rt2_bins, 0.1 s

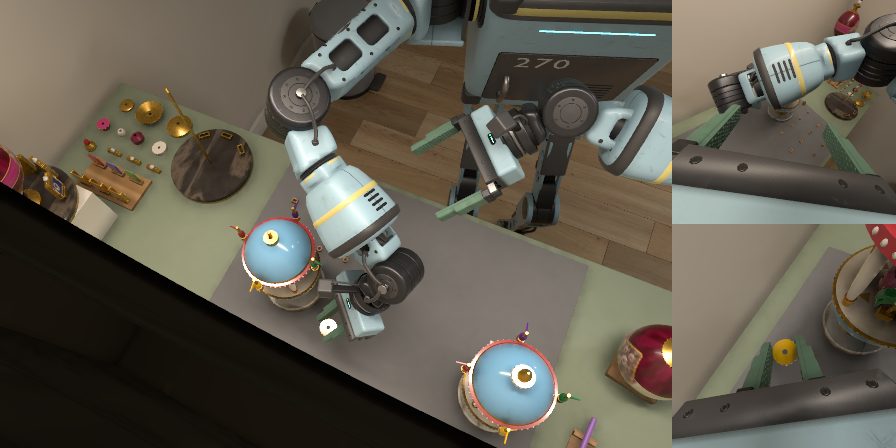R 588 -393 109, 28 -57 -77, -90 -43 -1, 30. L 397 -232 345, 33 -80 -49, -93 -38 -1, 110. Base. Camera 791 -258 1051, -39 -14 -91, -14 99 -9

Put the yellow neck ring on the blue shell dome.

0 136 128 139 128 128 128 198 128 128 128 128 128 128 0 128 128 128
